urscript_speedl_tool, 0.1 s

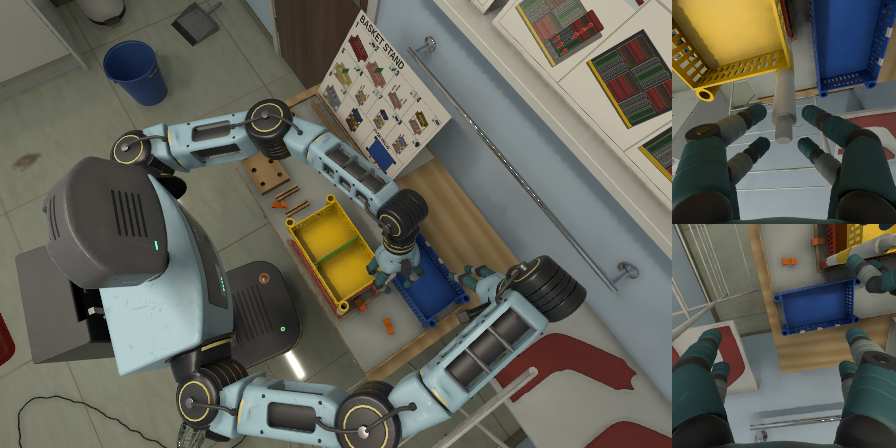R 301 697 66, 0 100 0, -39 0 92, 112, tips 19 -66 131, 19 66 131, -19 66 131, -19 -66 131. L 160 788 127, 10 93 -36, 95 2 30, 32, tips 18 24 131, 19 -24 131, -19 -22 131, -19 22 131. Base. Camera 1066, 4 95 31, 100 -4 0

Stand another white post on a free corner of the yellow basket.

speedl(in_tool([0.000, 0.000, 0.000, 0.00, 0.00, 0.00]), a=5) # right
rq_move(0) # right
set_thumb([0.000, 0.000, 0.000]) # right
set_index([0.000, 0.000, 0.000]) # right
set_middle([0.000, 0.000, 0.000]) # right
set_ring([0.000, 0.000, 0.000]) # right
speedl(in_tool([-0.029, -0.003, -0.087, 0.00, 0.00, 0.00]), a=5) # left
rq_move(183) # left
set_thumb([0.000, 0.000, 0.000]) # left
set_index([0.000, 0.000, 0.000]) # left
set_middle([0.000, 0.000, 0.000]) # left
set_ring([0.000, 0.000, 0.000]) # left
set_base([0.000, 0.000, 0.00])
